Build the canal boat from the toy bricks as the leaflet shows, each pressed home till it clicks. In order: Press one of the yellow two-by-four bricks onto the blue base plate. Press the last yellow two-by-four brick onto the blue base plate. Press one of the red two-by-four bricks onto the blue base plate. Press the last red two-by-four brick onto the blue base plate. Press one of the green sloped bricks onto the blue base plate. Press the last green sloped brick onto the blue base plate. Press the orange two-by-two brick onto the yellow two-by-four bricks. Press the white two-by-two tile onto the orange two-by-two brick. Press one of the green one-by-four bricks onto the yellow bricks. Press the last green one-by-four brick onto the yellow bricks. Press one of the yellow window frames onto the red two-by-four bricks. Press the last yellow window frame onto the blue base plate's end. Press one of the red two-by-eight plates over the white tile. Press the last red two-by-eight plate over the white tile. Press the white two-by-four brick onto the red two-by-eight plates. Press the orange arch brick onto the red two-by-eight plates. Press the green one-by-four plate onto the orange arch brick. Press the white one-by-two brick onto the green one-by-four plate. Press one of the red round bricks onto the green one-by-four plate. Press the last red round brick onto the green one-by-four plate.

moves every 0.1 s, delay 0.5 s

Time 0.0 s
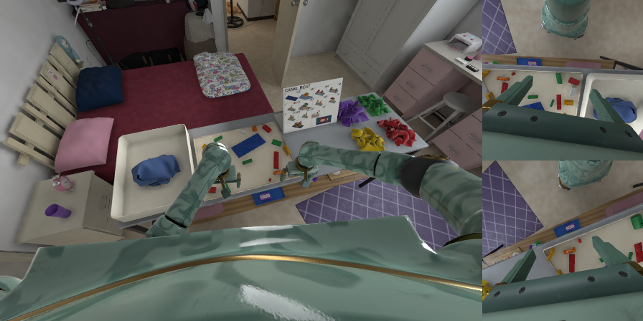C559 R561682334500600500400500492110e599584289 L483663317500600500400500493110e448611253

hold
R500501500 L500502500
R500507500e500511496 L500507500e500507500
R499514500e500521493 L500513499e500515500
R500520499e500528493 L500520499e500521499
R500524500e498529494 L500525500e499522500
R500527499e496530495 L500527500e499522501
R500524500e498527496 L499523500e499522500
R500522499e499526496 L499522500e499522500
R500521500e499525497 L500522499e500522500
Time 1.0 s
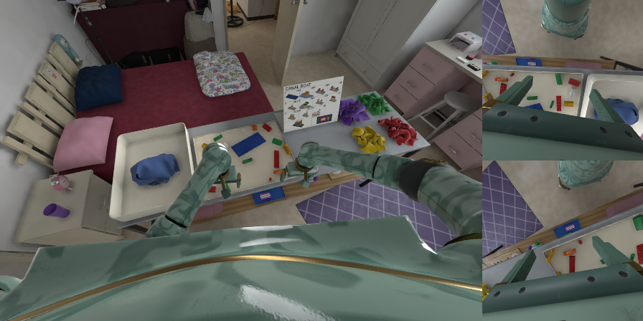C559 R561683334500600500400500492110e598585288 L483663317500600500400500493110e448610253

R499521499e499525497 L500521499e500522500
R500520500e500524497 L500520500e500522500
R500521500e500525497 L500521500e500522500
R500521500e500525497 L500521500e501522500
R499521499e500525497 L500520500e501522500
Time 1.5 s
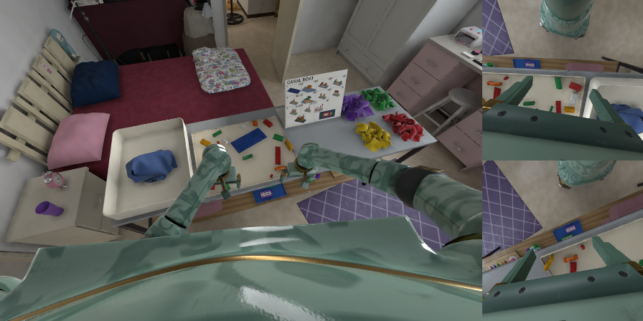C559 R561684333500600500400500493110e597588285 L483665317500600500400500493110e447610253

R499520500e500525497 L500520500e500522500
R500517500e502524496 L500517499e501522499
R500511500e503519496 L500511499e502518499
Re501511496
L500500500
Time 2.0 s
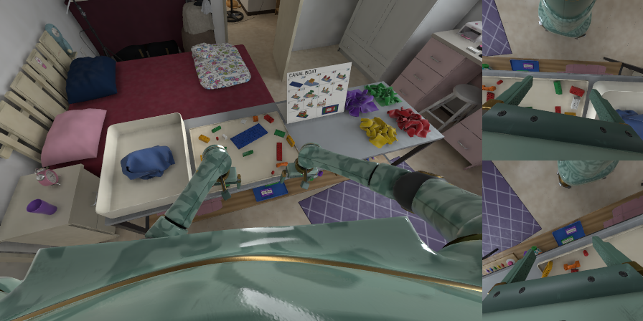C559 R561684333500600500400500493110e597589283 L483664316500600500400500493110e448610252

hold
hold
hold
L500500500
Le484499510
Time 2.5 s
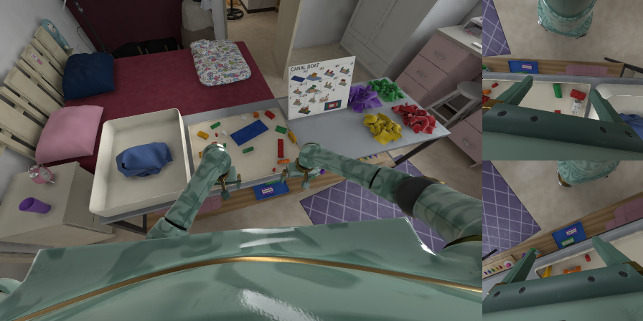C559 R561682332500600500400500493110e598592280 L483662316500600501400500493110e448611251

L501499500e469496520
Le464493525
Le465489527
Le467485529
Le470482530
Le473479531
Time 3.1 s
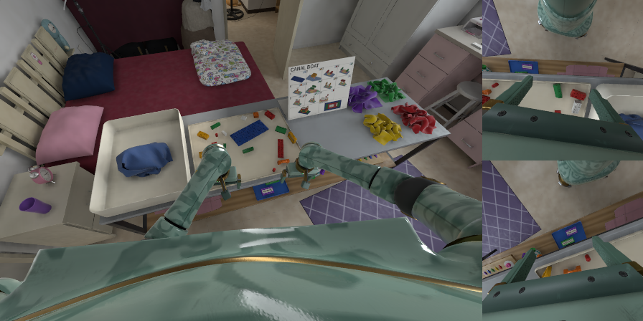C559 R561682332500600500400500493110e597592280 L483662316500600501400500493110e446611253

Le477476532
Le481474532
Le485472531
L501499500e489470531
L500499500e493473526
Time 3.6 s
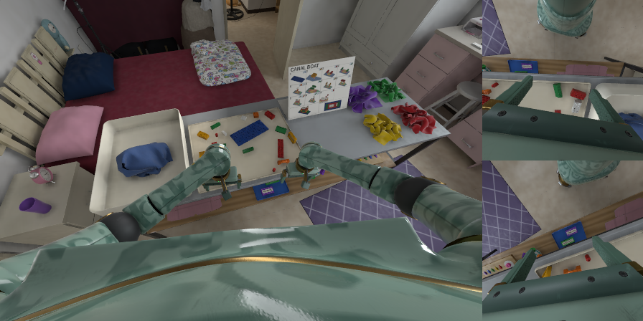C559 R561682332500600500400500493110e598592280 L483663316499600501400499493110e429605267

Le497484515
hold
hold
hold
hold
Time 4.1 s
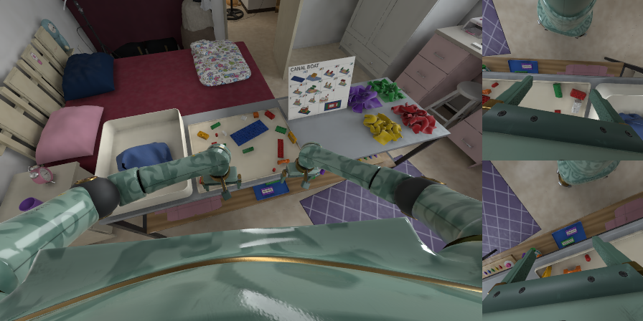C559 R561682332500600500400500493110e598592280 L483663316499600501400499493110e420589286

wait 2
Re504503500 Le498503502
R500499500
Re506506500 Le496506503
Re506506500 L500498500e496506503
Re507508500 Le496507503
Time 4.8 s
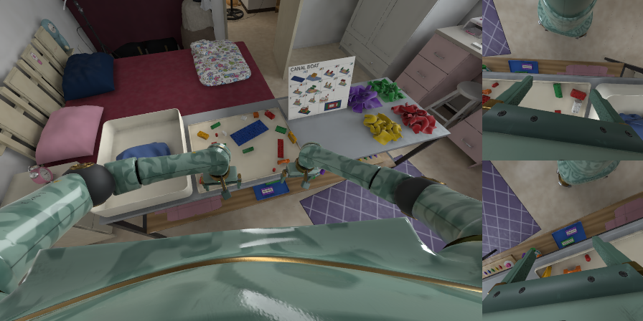C559 R561682332500600500400500493110e598592280 L483662316500600500400500493110e419587287

Re507507500 Le496506504
Re507508500 L500499500e496508504
Re508509501 Le496509505
Re508510501 Le496509506
R500499499e509511501 Le496510506
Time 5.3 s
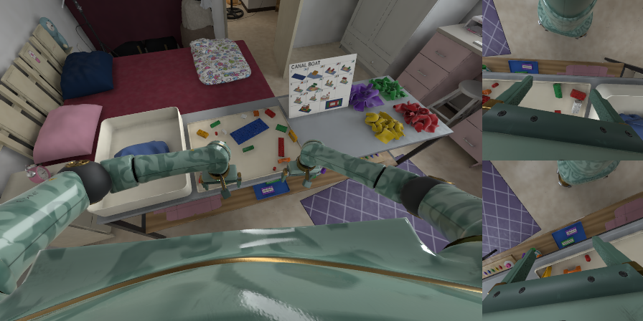C559 R561678332500600500400500493110e600590280 L483658315500600501400500493110e418585288

Re509511502 Le496510507
Re509511502 Le496510508
Re508512502 Le496510508
Re508512502 Le496510508
Re508512503 Le496510508
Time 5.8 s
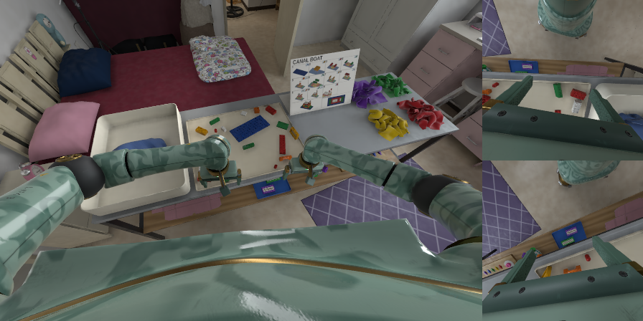C559 R561670331500600501400500493110e604587279 L483650314500600501400500493110e416582289

Re508512503 Le497510509
Re508512504 Le497510509
Re507512504 L500499500e497510510
Re507513504 Le497509510
Re507513504 Le498508510
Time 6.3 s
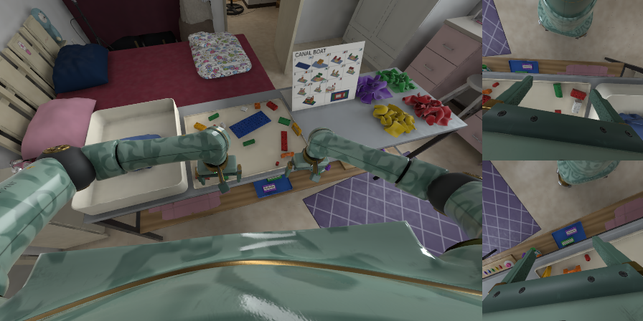C559 R561660329500600501400500493110e609583278 L483640313500600501400500493110e414577292

Re507512504 Le498508510
Re506512505 Le498508510
R500500500e506512505 Le498507510
Re506512505 Le499507511
Re506512506 Le499507511
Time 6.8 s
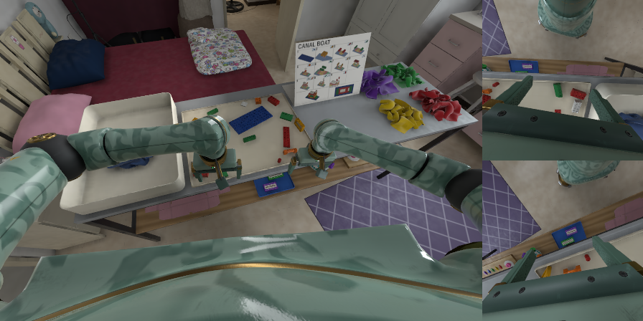C559 R561647327500600501400500492110e614578278 L483627310500600501400500493110e412570295

Re506512506 Le499507511
Re505512506 Le499506511
Re505512506 Le499505511
Re505512506 Le499505511
Re505511507 Le500505511
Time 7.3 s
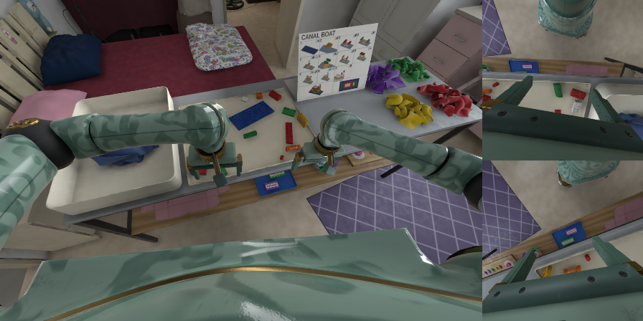C559 R562636324500600501400500492110e617573277 L484616307500600501400500493110e412563298

Re505511507 Le500505511
R500500500e504511507 L501500500e500504511
Re504511507 Le500504510
Re504511507 Le500504510
R500500500e504511507 Le500504510
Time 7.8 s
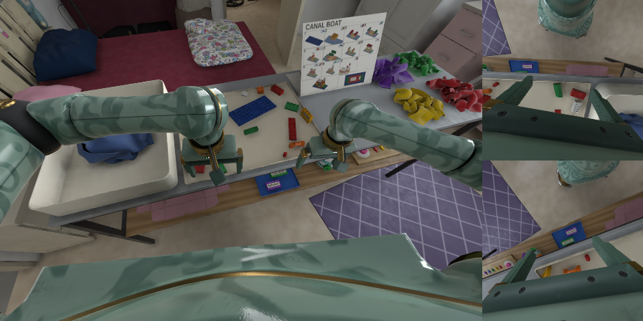C559 R562624320500600501400500492110e621567277 L484604303500600501400500493110e412554299

Re503510507 Le500504509
Re502508506 Le500503507
Re502507505 Le500502506
Re502507504 L500501499e500502505
R500501500e501506504 Le500502504
